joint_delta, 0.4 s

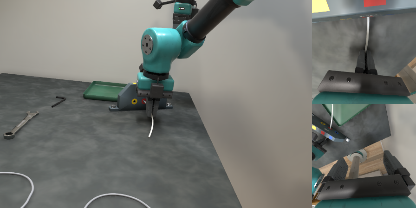R joints -3 38 80 -22 65 13, 701 -318 1029, 0 0 -100, 0 -100 0, 94. L joints -26 65 76 -20 45 -24, 711 -78 828, 4 -10 -99, -90 -44 0, 3. Camera 515 656 1081, 23 -93 -29, -95 -28 11

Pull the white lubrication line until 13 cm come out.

L489523451507525544497
